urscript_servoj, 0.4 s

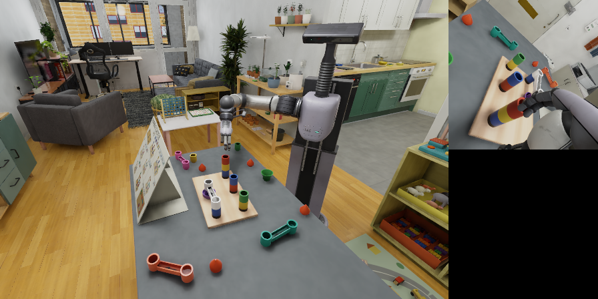R joints 116 98 76 118 -84 -66 -6, 405 -330 155, 1 1 -100, 90 44 1, 52, tips 13 7 104, 20 71 105, 5 71 104, -8 34 55. Torso joints 723. Base. Camera 1173 123 636, -74 -46 -49, -52 85 0
servoj([2.0305, 1.7191, 1.3342, 2.0570, -1.4631, -1.1595, -0.1070])
rq_move(92)
set_thumb([0.013, 0.007, 0.104])
set_index([0.020, 0.071, 0.105])
set_middle([0.005, 0.071, 0.104])
set_ring([-0.008, 0.034, 0.055])
set_torso([0.723])
set_base([0.000, 0.000, 0.0000])

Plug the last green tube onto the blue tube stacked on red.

servoj([2.0353, 2.1007, 1.3463, 2.1513, -1.2528, -1.3695, -0.7061])
set_middle([0.005, 0.071, 0.105])
